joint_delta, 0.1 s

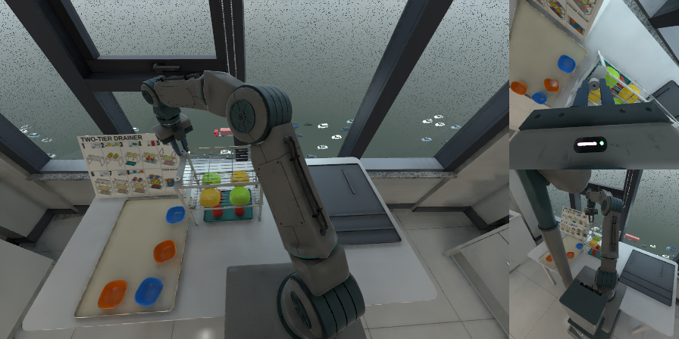R joints -21 42 31 70 -21 74 -171, 535 381 310, 0 0 -100, 68 -73 0, 20. Torso joints 531. Base. Camera 2 145 790, 66 -4 -75, -6 -100 0

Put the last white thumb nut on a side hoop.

R501504499510498487502480 B500500500
